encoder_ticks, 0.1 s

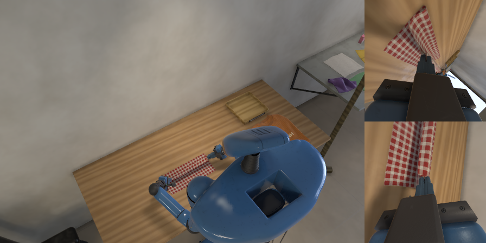R joints 12 -3 104 42 -78 -133, 511 -160 909, 47 57 -68, 67 27 69, 2. L joints 16 1 99 45 -86 33, 511 172 904, 38 -63 -68, 56 -43 71, 2. Torso joints 737. Base. Camera -433 598 2741, 55 -32 -77, -54 -84 -3
2187,2009,3235,2524,1157,536,2,2225,2055,3175,2561,1075,2419,2,737,0,0,2048

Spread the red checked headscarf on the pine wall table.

2183,1984,3234,2510,1178,460,4,2229,2033,3170,2555,1091,2346,5,737,0,0,2048
